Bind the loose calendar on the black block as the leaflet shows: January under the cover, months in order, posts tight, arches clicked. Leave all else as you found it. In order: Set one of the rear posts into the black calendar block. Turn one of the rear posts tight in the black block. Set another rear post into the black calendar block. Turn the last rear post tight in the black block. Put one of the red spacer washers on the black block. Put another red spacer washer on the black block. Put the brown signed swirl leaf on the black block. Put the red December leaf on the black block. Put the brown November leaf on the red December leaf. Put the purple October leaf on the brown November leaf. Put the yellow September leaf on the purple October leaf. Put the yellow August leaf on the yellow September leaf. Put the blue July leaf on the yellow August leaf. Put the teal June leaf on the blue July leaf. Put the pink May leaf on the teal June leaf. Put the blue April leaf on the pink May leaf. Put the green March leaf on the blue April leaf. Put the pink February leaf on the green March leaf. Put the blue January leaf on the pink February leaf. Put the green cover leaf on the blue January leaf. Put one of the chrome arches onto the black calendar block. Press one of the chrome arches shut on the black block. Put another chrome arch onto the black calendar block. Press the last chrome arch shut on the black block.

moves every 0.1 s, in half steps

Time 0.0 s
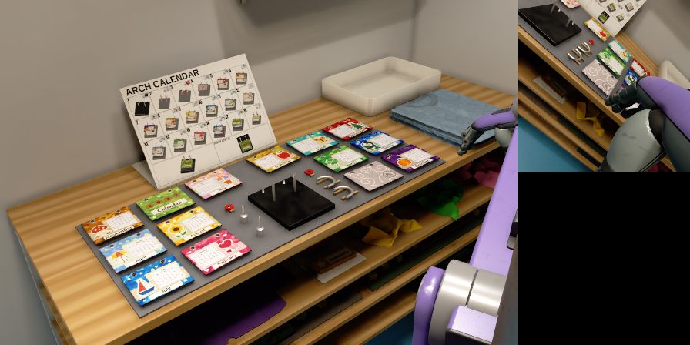C530 R613647502500600500437500578093t515490622i521603619m504605623r487605619l472601598e620601461

hold
hold
Re500498500
Re501496498
R498500499e498496499
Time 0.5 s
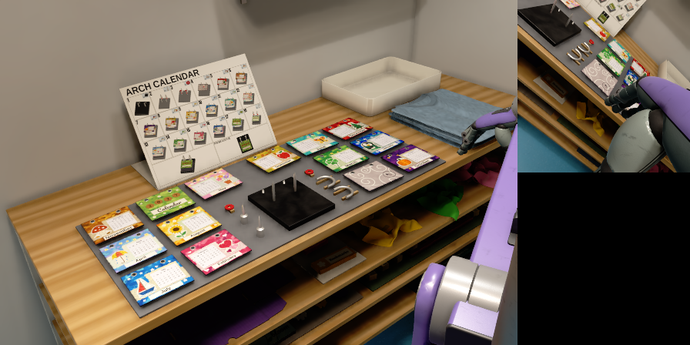C530 R613647502500600500437500578093t515490622i521603619m504605623r487605619l472601598e621600461

Re498496499
Re498494499
Re500494500
Re500496500
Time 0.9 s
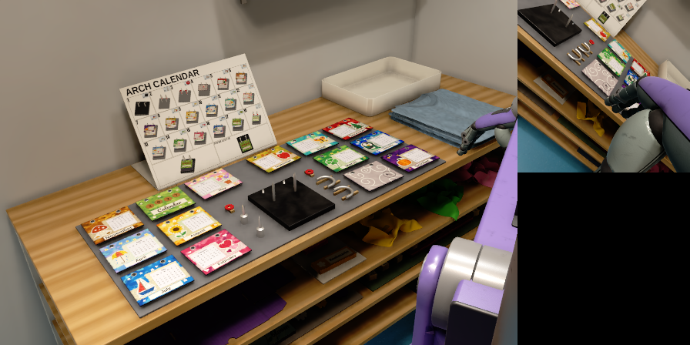C530 R613647502500600500437500578093t515490622i521603619m504605623r487605619l472601598e620599461

R500498500e500496500
Re500496500
hold
hold
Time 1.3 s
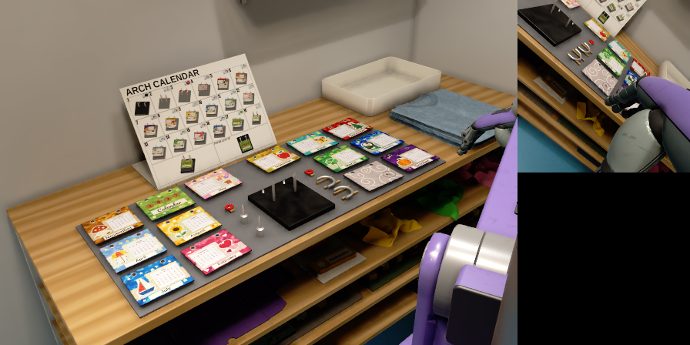C530 R613647502500600500437500578093t515490622i521603619m504605623r487605619l472601598e620598461

hold
hold
hold
B502499500
B511494500
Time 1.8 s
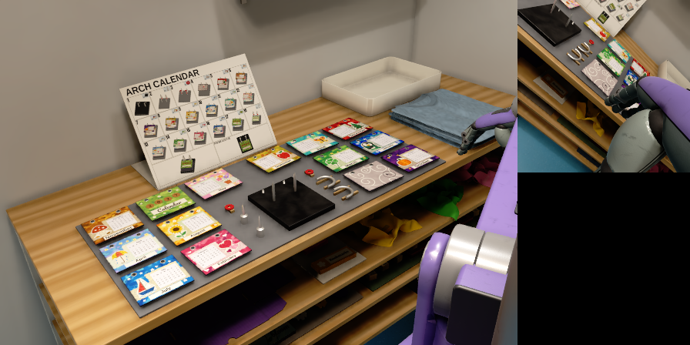C530 R613647502500600500437500578093t515490622i521603619m504605623r487605619l472601598e620598461

B524487500
B537481500
B544478500
B544478500
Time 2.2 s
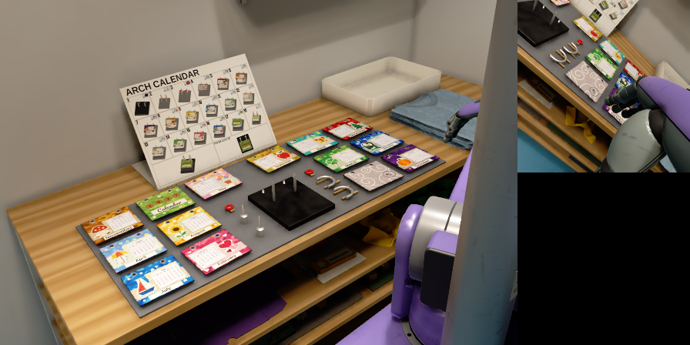C530 R609647521500600500437500578093t515490622i521603619m504605623r487605619l472601598e617598477

B537481500
B525487500
hold
R500494491
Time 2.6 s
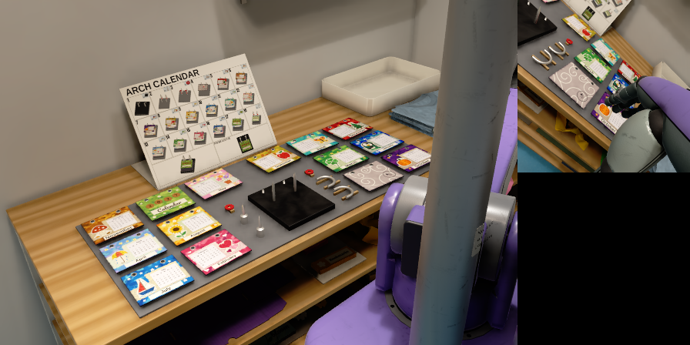C530 R607647530500600500437500578093t515490622i521603619m504605623r487605619l472601598e615598489

hold
hold
hold
hold
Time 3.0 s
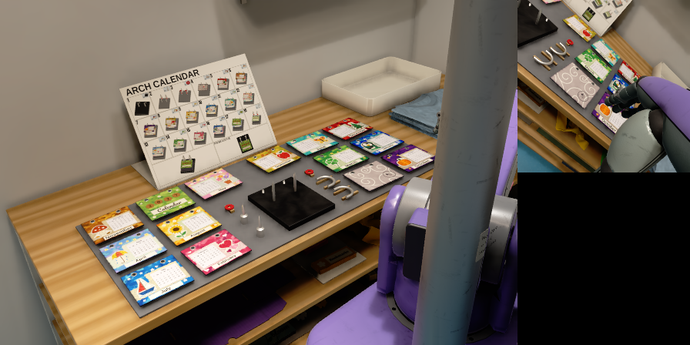C530 R607647530500600500437500578093t515490622i521603619m504605623r487605619l472601598e615598489

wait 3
Ri501500500r500493502l500498501
Ri502500500m501500500r500464501l501481507
Ri502500500m502500500r501442485l504457503
Rm502500500r503440464l509440482
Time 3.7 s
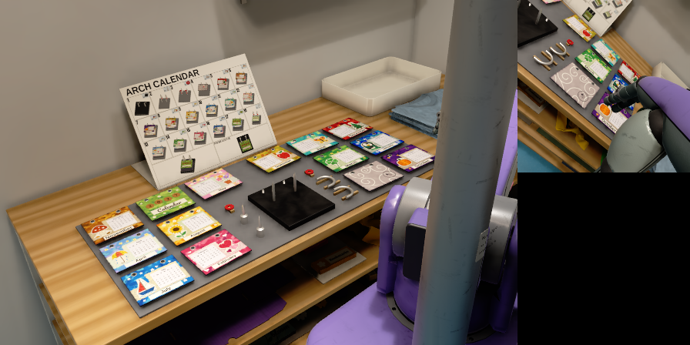C530 R607647530500600500437500578093t515490622i523603619m505605623r487557615l474570605e615598489

Rr504462462l509452467
Rr503484473
Rr501498490l502495487
Rr500499495l502498494
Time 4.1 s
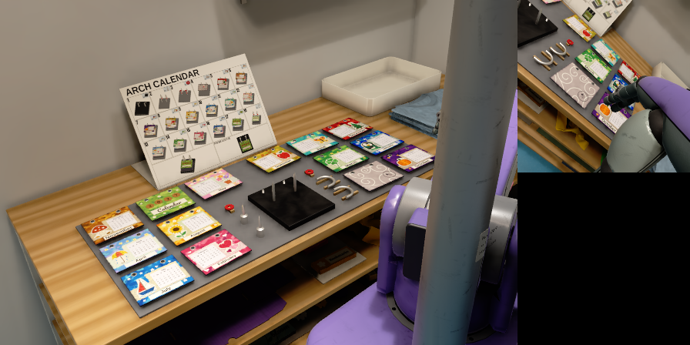C530 R607647530500600500437500578093t515490622i523603619m506605623r491532581l481534574e615598489

R494500499500498500500t500504500i500497501m500496500r500499496l501499497
R484502496501494498500t500507500i500494502m500493500r500499497
R466506492503484499500t500510500i500491503m500490500
R447510489503476499500t500511500i500492502m500489500
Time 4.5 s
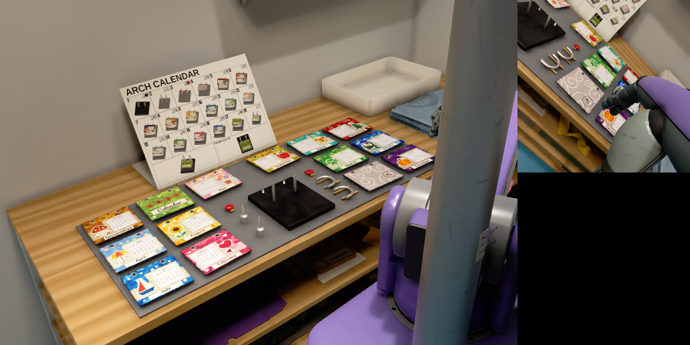C530 R602648529500600501432499573083t515499622i523596621m506596623r491532578l481532571e612599489

R431514485503470499500t500511500i500491502m500489500
R423514483503464499500t500511500i500491501m500489500
R419516483503462499500t500510500i500490501m500489500
R416516484503462499500t500507500i500489500m500489500
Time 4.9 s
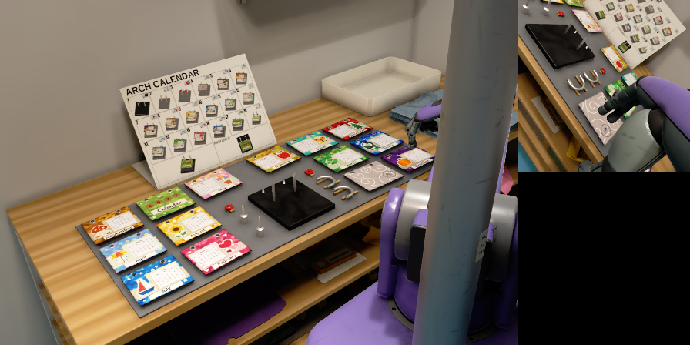C530 R586651525501600503415499553057t515512622i523584623m506582623r491532578l481532571e603602489

R416516484500462500500t500506500i500489500m500489500
R419514483500462500500t500505500i500489500m500495500
R417514482500462500500t500506500i500495500m500495500
R417516482500462500500t500507500i500496500m500496500
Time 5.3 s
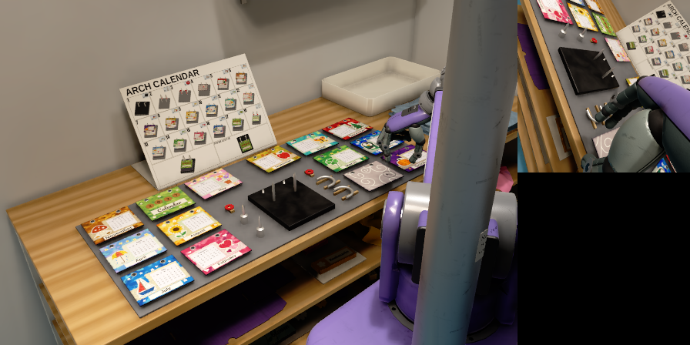C530 R569654522501600504404500528040t515519622i523573623m506574623r491532578l481532571e590604491

R417516482499462502500t500496500m500499500
R419516483499462502500t501508498i500491499m500493498r500499498l501500498
R419514483500462500500t500501500i500499500m500499500r500500499l501500500
R418516485500462500500t500504500
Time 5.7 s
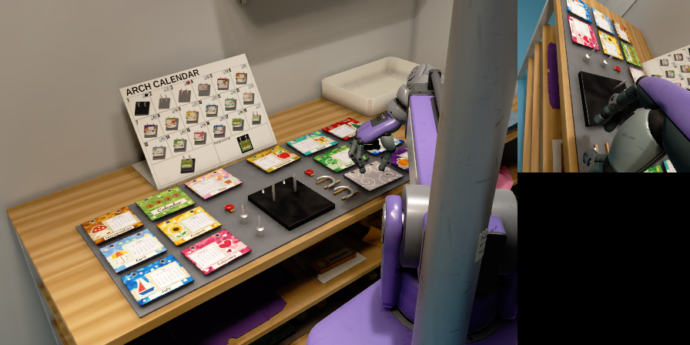C530 R552658518500600504400500501032t516522622i523569623m506569622r491531578l482532570e577607495

R419516483498462499500t500507499i500499500m500497500r500500499l501500500
R419516483498462499500t499502500i500501500m500501500r500500501l500500501
R419516483499462502500r500499500
R418516485499462502500r499500500
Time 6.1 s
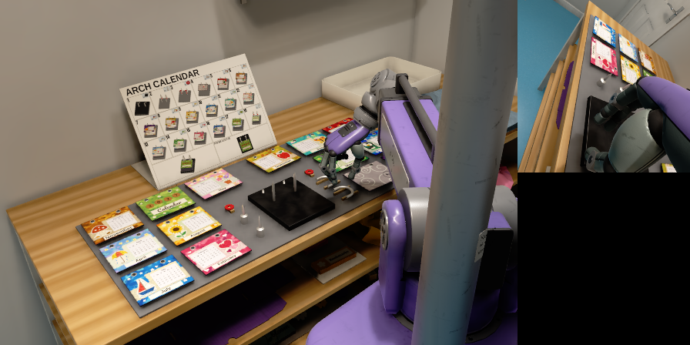C530 R535662515500600504404501473030t515525622i523570623m506571623r491531578l481532571e562610499

R419516483497464501500r500500499
R421518484498464499500
R419518483500462500500
R418516485499462502500
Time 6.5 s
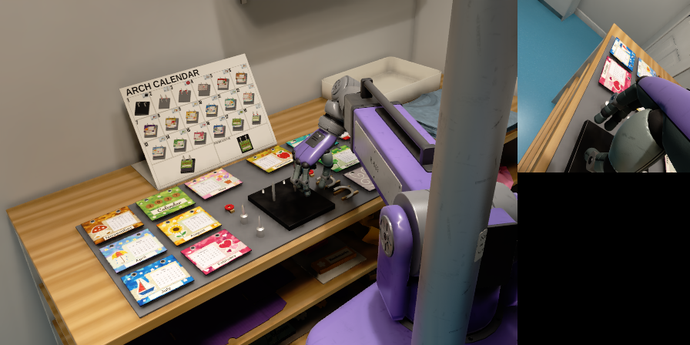C530 R517666512500600503415502448031t515524622i523570623m506571623r491531578l481532571e545613502

R421518484497462501500
R421520484498462499500
R419520483498464499500
R419520483497464501500
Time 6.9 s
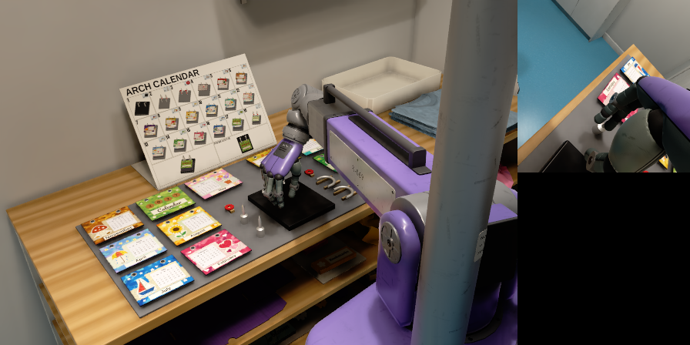C530 R500670508500600501432501427031t515524622i523570623m506571623r491531578l481532571e526617506

R422520485497464501500
R431520485499466502500
R446518488499474502500
R463512492500484500500
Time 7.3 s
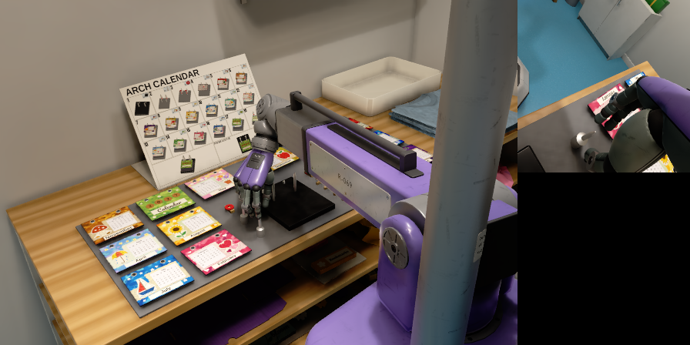C530 R487674505500600500450500414031t515524622i523570623m506571623r491531578l481532571e508621508

R482504495500492500500
R495500497
hold
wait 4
R503496499
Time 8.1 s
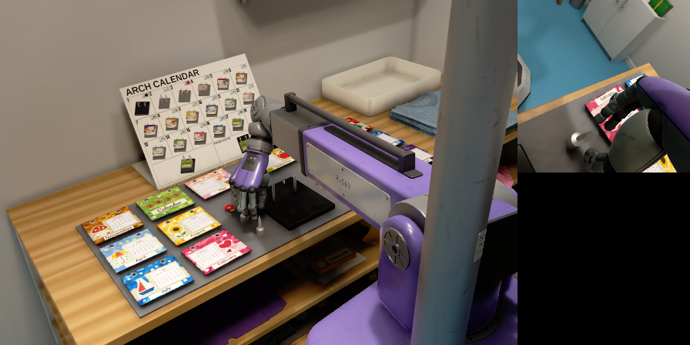C530 R485675505500600500452500412031t515524622i523570623m506571623r491531578l481532571e505621508

hold
hold
R500500500
R495500509
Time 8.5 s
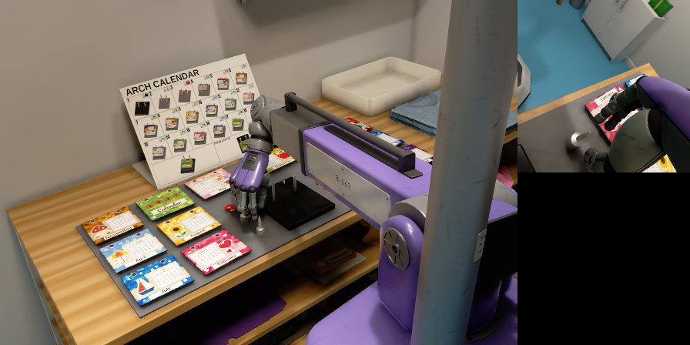C530 R485675505500600500452500412031t515524622i523570623m506571623r491531578l481532571e505621508

R487500520
R474502538
R463506551
R463518551500498500500
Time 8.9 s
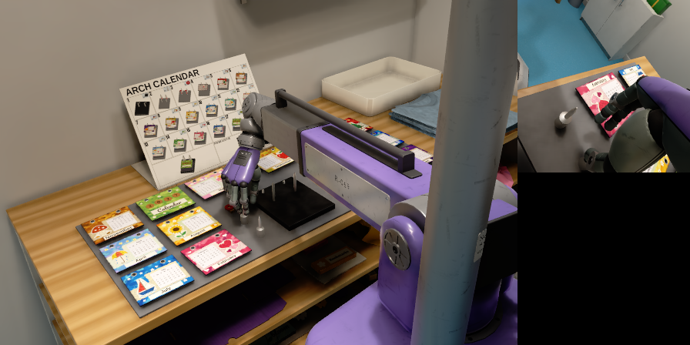C530 R479676514500600500452500412031t515524622i523570623m506571623r491531578l481532571e501622515

R470532541
R484546523499500502500
R495554509
R502546501
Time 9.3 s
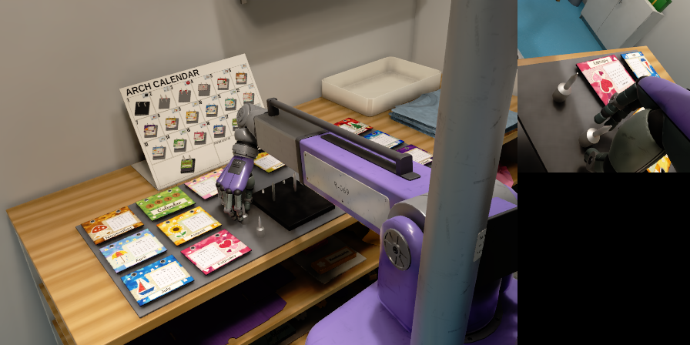C530 R476686518500600499452499412031t515524622i523570623m506571623r491531578l481532571e496630522

R502530496
R501512498
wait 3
Rt500504500i500497500m500497500
Rt500505500i500496500m500495500
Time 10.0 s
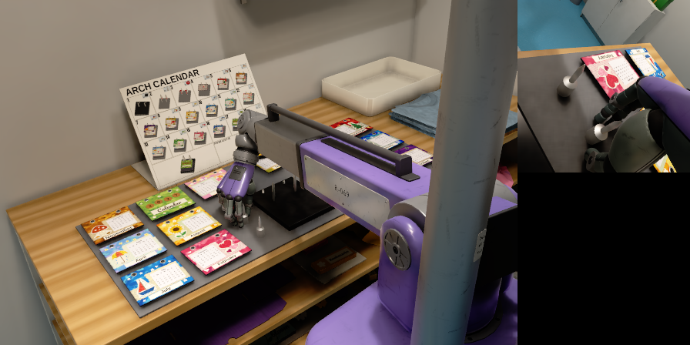C530 R476689518500600500452499412030t515525622i523570623m506570623r491531578l481532571e496634522

Rt500505500i500495500
Rt500504500i500495500m500495500
Rt500504500i500495500m500495500
Rt500504500i500495499m500495500
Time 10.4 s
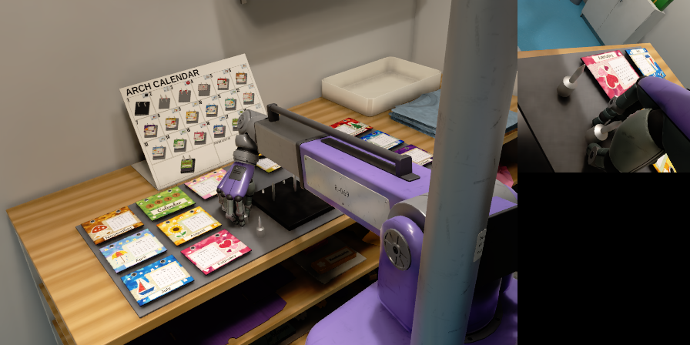C530 R476689518500600500452499412018t515531622i523564623m506564623r491531578l481532571e496634522

Rt500504500i500495499m500495500
Rt500499500i500501500m500495500
Rm500495500
Rm500495500
